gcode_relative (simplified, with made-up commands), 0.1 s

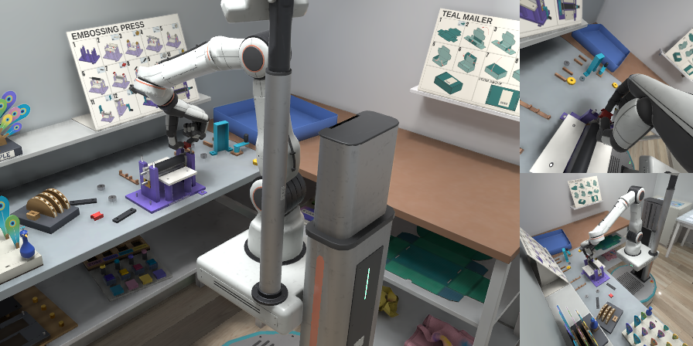R 516 -75 137, 0 0 -100, 0 -100 0, 5, tips 25 48 154, 25 84 156, 9 64 89, -15 60 80, -31 59 73. Base. Camera -752 971 889, 60 -66 -46, -73 -68 2

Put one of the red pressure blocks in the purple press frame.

G91 G1 X0.0 Y0.3 Z-1.3 A0.0 B0.0 C0.0 S0.0
